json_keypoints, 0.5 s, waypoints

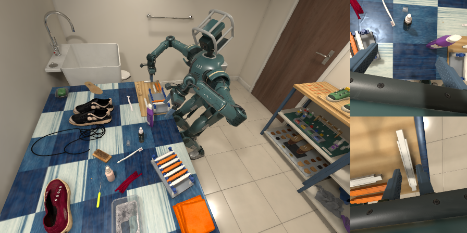R 390 -321 778, 0 0 -100, 1 -100 0, 28. L 428 369 1016, 50 -8 -86, -18 -98 -1, 110. Base. Camera 622 1001 1594, -27 -67 -69, -96 28 10
{"right": {"points": [390.8, -321.5, 898.3, 390.1, -297.3, 778.3, 390.6, -345.5, 778.3]}, "left": {"points": [368.6, 378.8, 1119.2, 416.7, 304.8, 1015.1, 439.8, 432.7, 1016.0]}, "base": [0.0, 0.0, 0.000]}

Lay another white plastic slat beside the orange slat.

{"right": {"points": [391.1, -321.9, 884.1, 390.7, -297.6, 764.2, 391.1, -345.8, 764.1]}, "left": {"points": [368.2, 379.0, 1118.7, 416.3, 305.0, 1014.6, 439.5, 433.0, 1015.5]}, "base": [-0.1, 0.1, 0.000]}
